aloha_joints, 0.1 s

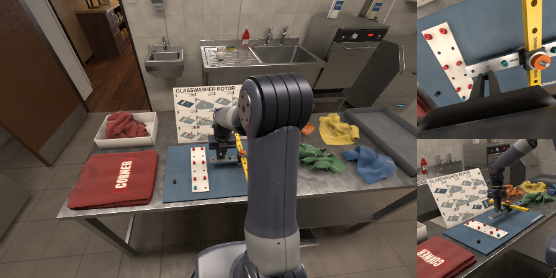R joints -5 36 89 0 55 5, 507 43 102, 0 0 -100, 0 -100 0, 13. Torso joints 527. Base. Head -6 45. Camera 22 146 706, 70 -7 -71, -10 -100 0
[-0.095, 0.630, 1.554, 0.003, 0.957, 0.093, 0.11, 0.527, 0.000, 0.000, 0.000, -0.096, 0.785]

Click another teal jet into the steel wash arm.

[-0.080, 0.652, 1.527, 0.001, 0.959, 0.079, 0.00, 0.527, 0.000, 0.000, 0.000, -0.097, 0.785]
